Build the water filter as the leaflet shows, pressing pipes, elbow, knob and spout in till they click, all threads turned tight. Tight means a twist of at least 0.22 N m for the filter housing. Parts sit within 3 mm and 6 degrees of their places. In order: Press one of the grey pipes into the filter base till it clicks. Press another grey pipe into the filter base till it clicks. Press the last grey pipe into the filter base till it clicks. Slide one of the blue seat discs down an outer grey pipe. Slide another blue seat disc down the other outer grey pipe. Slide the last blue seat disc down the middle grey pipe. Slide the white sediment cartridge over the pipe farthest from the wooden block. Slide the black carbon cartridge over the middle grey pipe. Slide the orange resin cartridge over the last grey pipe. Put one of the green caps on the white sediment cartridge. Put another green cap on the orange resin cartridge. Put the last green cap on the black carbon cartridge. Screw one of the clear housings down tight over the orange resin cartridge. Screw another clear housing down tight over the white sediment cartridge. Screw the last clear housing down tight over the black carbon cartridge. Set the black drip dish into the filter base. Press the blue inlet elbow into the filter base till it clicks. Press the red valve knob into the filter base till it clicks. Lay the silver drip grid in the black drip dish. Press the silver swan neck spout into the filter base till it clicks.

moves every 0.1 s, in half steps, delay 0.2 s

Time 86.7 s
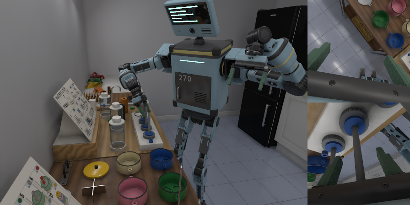C520 R491625549546587480540500592070e446574634 L594557446473590466421499561110e667557472

R482406513501502502500e493456512
R461420530502502504500e498454532
R438452546503504507500e506462553
R420488559504506509500
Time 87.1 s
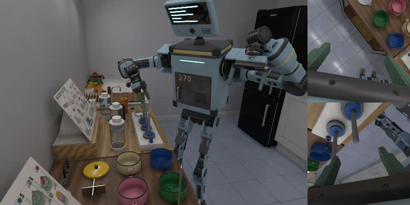C520 R489607551544587480541500591079e444567635 L594557446473590466421499561110e667557472

R411506565506506508500
R411510565507504510500
R411510563505506511500
R410510566505506511500
